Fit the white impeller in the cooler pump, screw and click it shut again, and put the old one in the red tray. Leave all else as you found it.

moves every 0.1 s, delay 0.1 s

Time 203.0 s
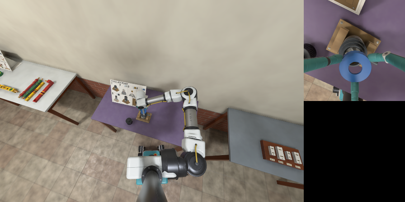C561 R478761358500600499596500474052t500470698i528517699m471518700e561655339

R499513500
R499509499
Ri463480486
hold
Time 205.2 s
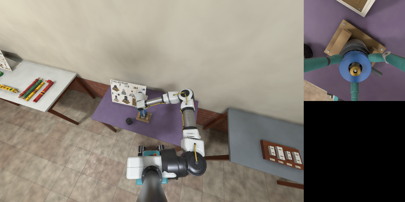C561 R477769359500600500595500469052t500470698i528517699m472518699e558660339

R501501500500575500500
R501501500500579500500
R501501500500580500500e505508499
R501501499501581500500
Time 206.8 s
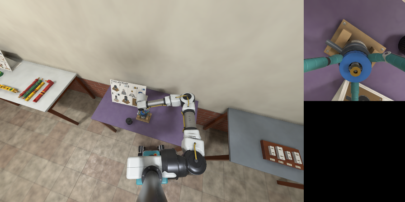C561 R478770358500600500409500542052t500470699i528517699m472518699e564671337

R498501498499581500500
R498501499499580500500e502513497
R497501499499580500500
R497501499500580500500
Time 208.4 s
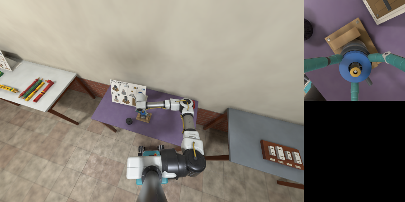C561 R477770359500600500598500522052t500470699i528518699m471518699e564684334

R500499499500498500500t500506499i490495498m510495498
R501499499500497500500t500499500i501500500m499500500
R502499499500493500500t500499500i501501500m499501500
R501499499500476500500t500499500i501501500m499501500
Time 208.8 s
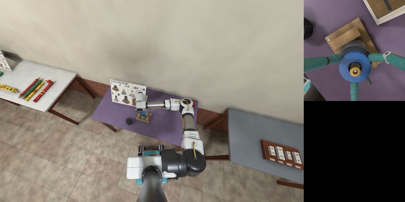C561 R477770359500600500597500525056t500467699i530518699m469518699e564684334

R501498499500455500500t500499500i501501500m499502500
R500498499500438500500t500495500i505502500m496503500e501486504
R500498499500429500500t500493500m496502500
R500499499500426500500t500493500
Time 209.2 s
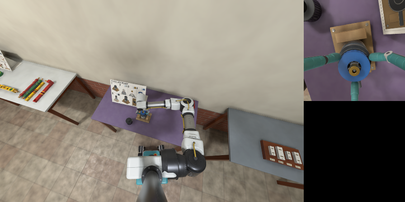C561 R477770359500600500571500570065t500462699i533520699m466520699e565681335

R499499499500425500500t500497500e500483504
R499499499500424500500i501500500
R499499499500424500500t500501500
R499499499500424500500e497485504
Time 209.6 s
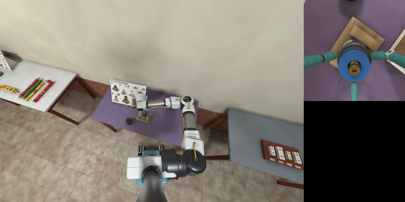C561 R477770359500600500500500600069t500459699i535521699m465520699e564676336

R499499499500424500500
R499499499500424500500
R499499499500424500500
R499499499500424500500e495487503
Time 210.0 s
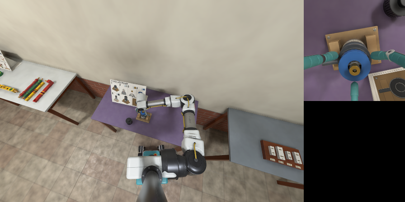C561 R477769359499600500429500570068t500459699i535521699m465520699e564672337

R499499498500424499500
R498499499500424500500
R499499499500424500500
R499499499500425500500e496489502
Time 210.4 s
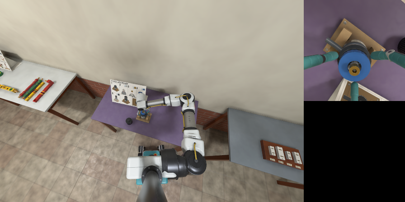C561 R477770358500600500400500499068t500459699i535521699m465520699e562669338

R499499499501425500500t500502500i498498500m502498500
R499499499501424500500t500505500i496497500m504497500
R499499499500428500500
R499499499500447500500t500505500i496498500m504498500
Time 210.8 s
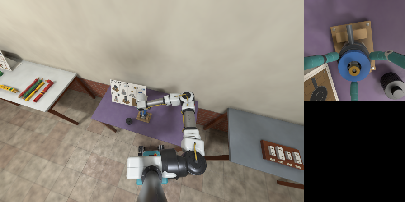C561 R477770359500600500430500428060t500464699i532518699m468518699e561666338

R499499499500473500500t500505500i496498500m504498500
R499499499500510500500i496498500m504498500e500499500
R499499499500540500500t500500501i500499500m501500500
R499499499500561500500t500510498i487492497m513493497
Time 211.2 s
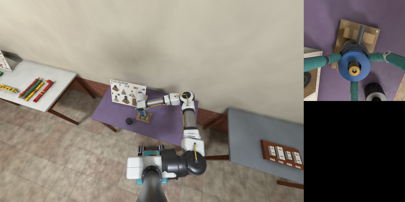C561 R477770359500600500438499422056t500466700i530517700m471517700e561665338

R500500499500571499500t500521494i473485492m525484492e502508499
R500500499500574499500t500529491i464480487m534479487
R499499499500575500500
R499499498500576500500
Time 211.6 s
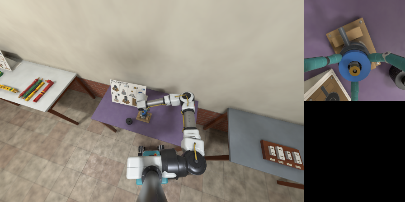C561 R477770359500600500401500485052t500468699i528517699m473517699e562668338

R499499498500576500500m533479487e504511498
R499499499500577500500
R499499499500576499500
R499499499500576500500e501512498
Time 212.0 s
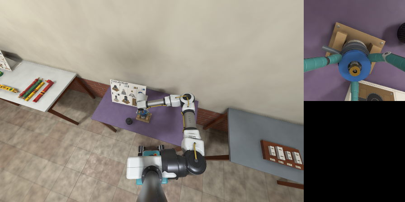C561 R477770358500600500420500560052t500468699i528517699m473516699e563672337

R499499499500576500500
R499499499500577500500
R499499499500577500500e502513497
R499499499500577500500
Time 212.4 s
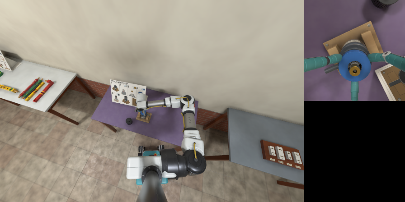C561 R477770358500600500487500599052t500468699i528517699m473516699e564676336

R499499500500576500500
R499499500500576500500e503514496
R499499500500576500500
R499499500500576500500
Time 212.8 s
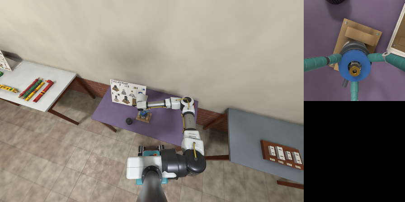C561 R477770359500600500562500578052t500468699i528517699m472516699e564680335

R499499500500573500500e501515496
R499499500500554500500
R499499499500533500500
hold
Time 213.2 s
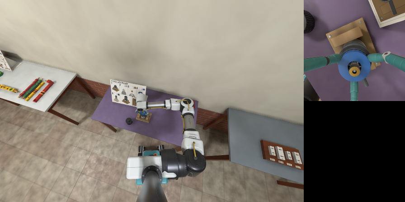C561 R477770359500600500596500527052t500468699i528517699m472516699e565684334

hold
hold
hold
R500498500500499500500t500520495i474483492m525484492
R500498500500498500500t500507499i491494498m509494498
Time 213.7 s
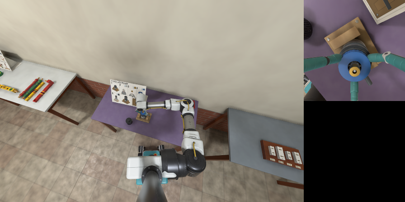C561 R477770359500600500598500522052t500468699i528517699m472516699e565684334

R500498500500497500500t500499500i501500500m499500500
R499499499500493500500t500499500i501501500m499501500
R499499499500476500500t500499500i502501500m499501500
R499499499500457500500t500499500i502501500m499502500
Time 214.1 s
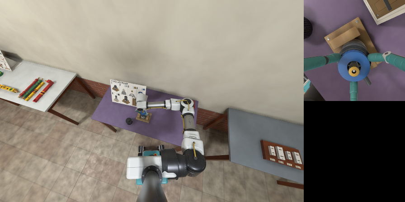C561 R477770359500600500597500526057t500465699i529518699m470516699e565684334

R499499499500441500500t500495500i505502500m496504500e499486504
R499499498500433500500t500494500m496504500
R499499498500430500500
R499499499500428500500t500499500m499500500e498485504
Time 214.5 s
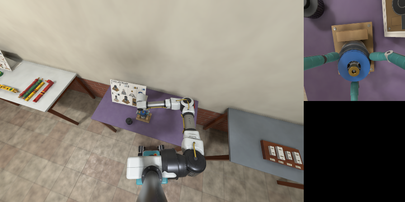C561 R477770359500600500566500575067t500460699i534520699m466520699e564680335

R499499498500428500500i501500500
R499499499500428500500
R499499499500428500500e499486503
R499499499500428500500
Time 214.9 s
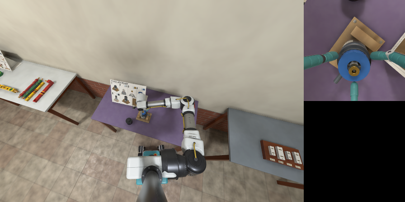C561 R477770358500600500497500600068t500460699i535520699m465520699e564676336

R499499499500428500500
R499499499500428500500e497487503
R499499499500428500500
R499499499500428500500
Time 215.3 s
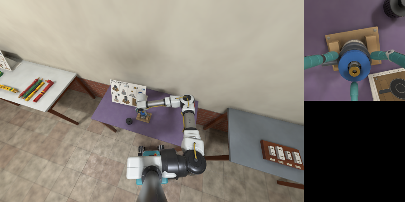C561 R477770359500600500430500571068t500460699i535520699m465520699e563672337

R499499499500428500500e497488502
R499499499501428500500
R500499499501428500500
R499499498500428500500t500502500i498499500m502499500
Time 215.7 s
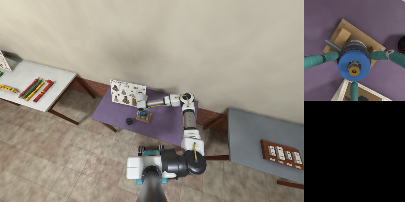C561 R477770359500600500400500504068t500460699i535520699m465520699e562669337

R499499499500428500500t500505500i496498500m504498500e496489502
R499499499500431500500
R499499500501450500500t500504500i496497500m504498500
R499499499500475500500t500504500i496497500m504498500
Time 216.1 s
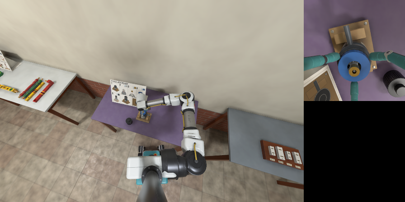C561 R477770359500600500424499435060t500464699i531518699m469518699e561666338

R500499499500511500500t500504500i496497500m504498500
R499499499500542500500t500500501i500499500m501500500
R499499499500564500500t500510498i487492497m513492497e502508499
R499499499500574499500t500521495i473486492m525484492
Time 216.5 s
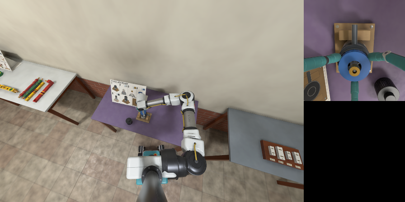C561 R477770359500600500418499442056t500466700i530516700m471518700e562667338

R499499499500577499500t500529491i463481487m534478487
R499499499500578500500t500527492i464482487
R499499499500579500500m534479487e504511498
R499499499500580500500
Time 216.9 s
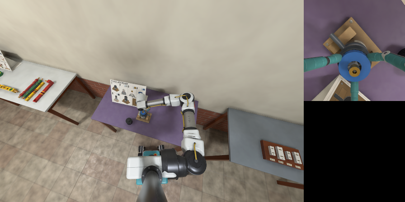C561 R477770358500600500402500518052t500468699i528516699m472517699e563671337

R499499499500580500500
R499499499500579500500e504513497
R499499499500579500500
R499499499500575499500
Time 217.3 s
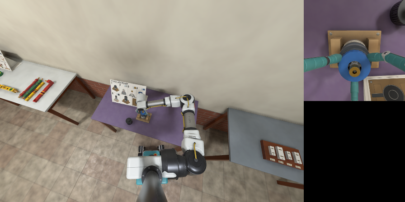C561 R477770358499600500447500585052t500469699i528516699m472517699e564674336

R499499500500556499500e501509498
R499499500500534500500
Ri464483487
R499498500500506500500
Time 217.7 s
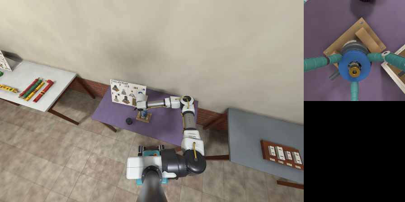C561 R477771359500600500501500600052t500468699i528516699m472516699e564677336

hold
hold
hold
R500498499500508500500
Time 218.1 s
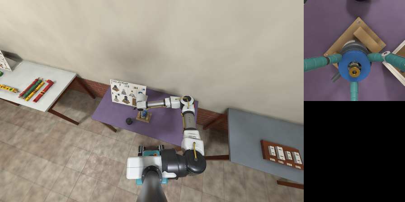C561 R477771359500600500505500600052t500468699i528516699m471516699e564677336

R500498499500516500500
R500498499500523500500
R499498500500526500500
R499498500500528500500
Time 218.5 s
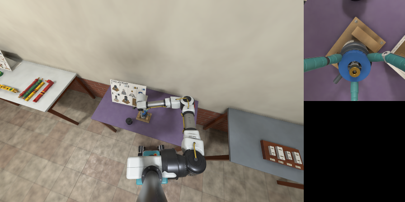C561 R477770358500600500520500598052t500469699i528516699m472517699e564678335

R499498500500528500500e501503499
R499498500500529500500i463485487
R499498500500529500500
R499498500500529500500
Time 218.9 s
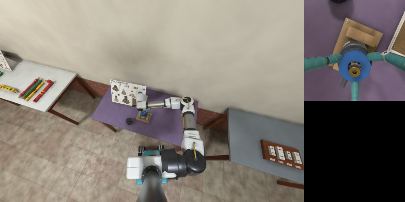C561 R477771358500600500547500588052t500468699i529515699m473518699e564679335

R499498500500528500500i462486487m532477488
R500498500500523500500
R499498500500518500500i459490487m529474488
R499499499500494500500i458493487m527471488
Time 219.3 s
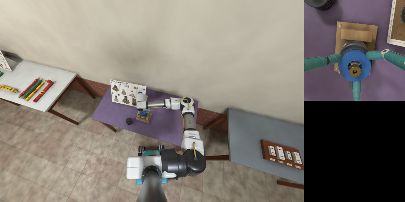C561 R477771358500600500568500573052t500468699i532511699m476521699e564681335

Ri456496486m525469487
Rm525467487
hold
hold
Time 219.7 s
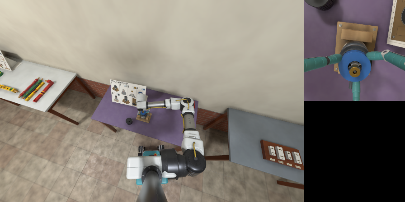C561 R477771358500600500562500578052t500469699i529514699m473519699e565681335

R500499499500500500500t500513497i480494495m515485495
Rt500501500i500499500m501500500
Rt500499500i501500500m500501500
R500498499500502500500t500499500i501501500m499501500
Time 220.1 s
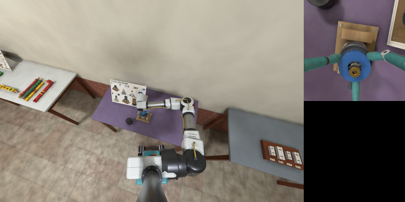C561 R477771358500600500561500579055t500467699i531514699m473520699e565681335

R499493499500500500500t500499500i501502500m498500500
R499487499500498500500i499501500m499500500
R498475499500493500500t500499500i501502500m498501500
R495467497500489500500i501501500e499479505
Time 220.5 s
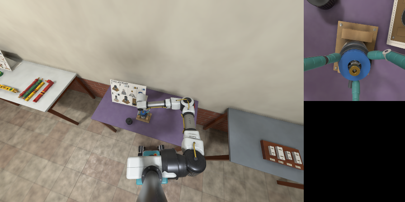C561 R477769358500600500561500579058t500466699i532515699m471521699e565680335

R480466491500485500500t500498500i501502500m498500500e486479507
R462472484500482499500i500502500m498498500e470483507
R445484477500479499500e452492506
R435495474500478499500i500501500e441497504
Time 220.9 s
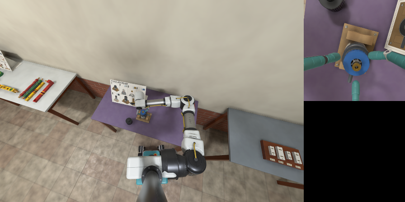C561 R471760356500600500548500588061t500464699i533517699m469520699e558674337

R432506472500477500500t500499500i500501500
R434515473500476500500
R439523475500476500500
R446530478501476501500
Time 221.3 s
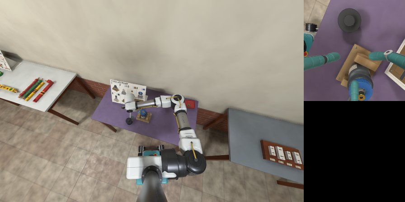C561 R452761348500600499526500597062t500463699i532518699m468519699e539676337

R457534482501477501500
R468536486501477501500
R479534490500478501500
R487531494500480500500e483512492
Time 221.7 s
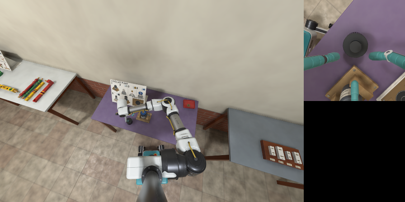C561 R439771343500600500501500600062t500463699i532518699m468519699e528681333

R493524496500482500500
R496517498501485500500
R498510499
hold
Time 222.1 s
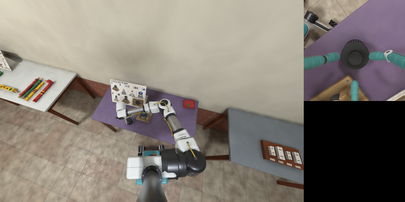C561 R437779342500600500483500598062t500463699i532518699m468519699e525684332

hold
R499500499500499500500
hold
hold
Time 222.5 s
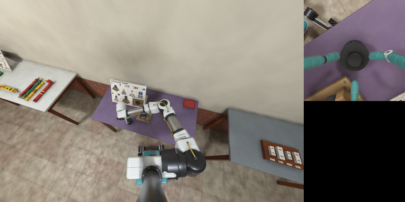C561 R437780342500600500479500598062t500463699i532518699m468519699e525684332

hold
R499505498t500502500i498499500m502498500
R498511498t500504500i496498500m503497500
R498518498i496498500m504497500
R498521499t500504500i496498500m504498500
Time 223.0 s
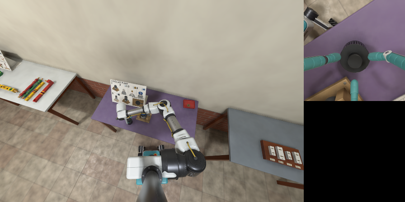C561 R437783342500600500480500598055t500466699i529517699m471517699e524686331

R499519499500499500500t500504500i496498500m504498500
R500516499t500501500
Rt500508498i489494497m511494497
R500505500t500503500i497498500m503498500
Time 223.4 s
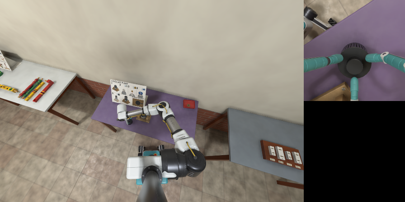C561 R436788342500600500479500598043t500470698i524514699m477514699e523689329

Rt500503501i497498501m503498501
R499500499501501500500t500501502i499499502m501499502
Rt500503501i497498501
Rt500505500i495497500m504498500
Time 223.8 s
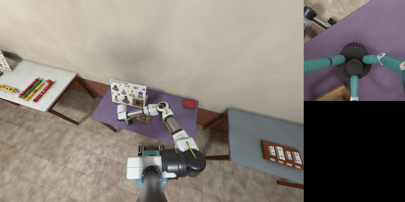C561 R436789342500600500479500598034t500475700i520511700m481511700e523689329

R500499499500500500500t500506500i495497500m505497500
Rt500505500i495497500
Rt500502499i496498499m503498499
Rt500510497i486492495m513493495
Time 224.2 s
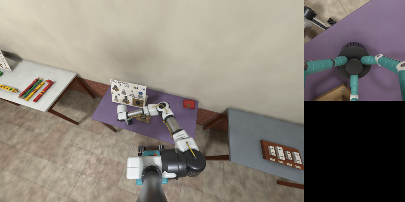C561 R436789342500600500479500598029t500478700i518510701m482510700e523689329

R500499499t500518494i477487490m523487491
R499493499t500521492i473485487m527485488
R500485499500499500500t500520493i473485488
R500471500500498500500m526484488e505482507
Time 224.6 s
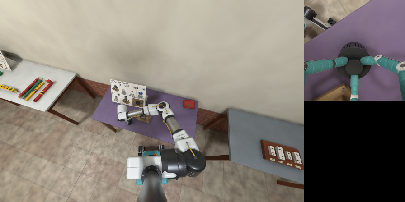C561 R436787342500600500479500598026t500481698i516509699m483510699e524688330

R502459500500497500500e508475510
R506444502500496500500e513466514
R511434503500496500500
R520429507500495500500
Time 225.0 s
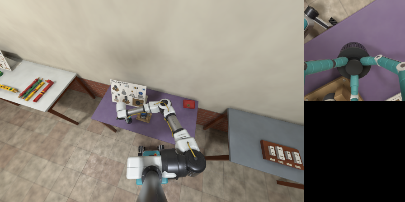C561 R438773343500600500476500597026t500480698i516509699m483510699e527680333

R528428510500495500500
R539433514499495499500
R547439517499495499500e549464511
R556450521499494499500e555469508
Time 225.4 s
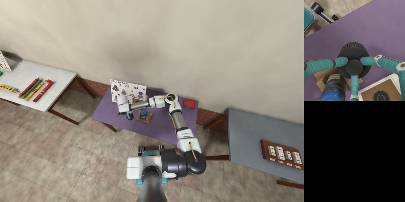C561 R448753347500600500471500596026t500480698i516509699m483510699e539669338

R561460524500494499500e558473505
R563474524500495499500e560483501
R561487524500495499500e557489498
R552501520
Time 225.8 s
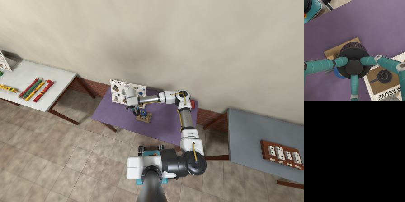C561 R466743355500600500465499594026t500480698i516509699m483510699e557662339

R541512516499496499500
R526518510
R513520504
R505518501
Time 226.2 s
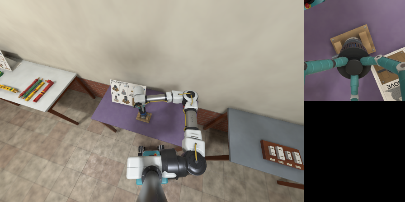C561 R477747359500600499462501593026t500480698i516509699m483510699e565664338

R500515499501499500500
hold
R499505499
hold
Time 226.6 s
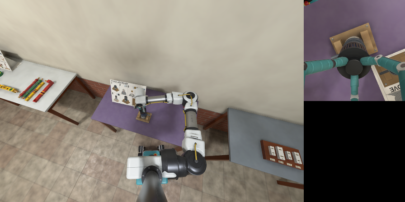C561 R477751359500600500461500592026t500480698i516509699m483510699e565666337

hold
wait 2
R499500498
R499501498
R498503498
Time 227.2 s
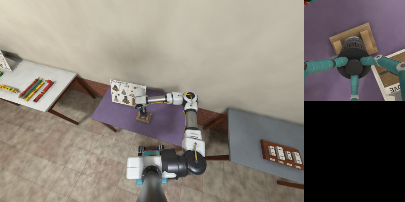C561 R477752359500600500461500592026t500480698i516509699m483510699e565666337

R499505498
R499506498
R499507499
R499507499
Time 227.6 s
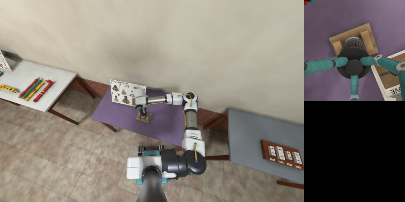C561 R477754359500600500461500592026t500480698i516509699m483510699e565667337

R499507499
R499507499t500518494
R499507499
R499507499
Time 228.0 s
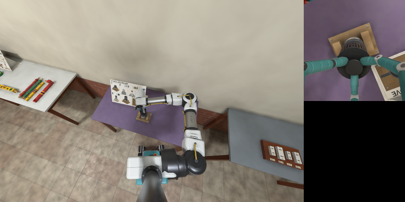C561 R477756359500600500461500592026t500480698i516509699m483510699e565669337

R499507499
R499507498
R499507498
R499507498
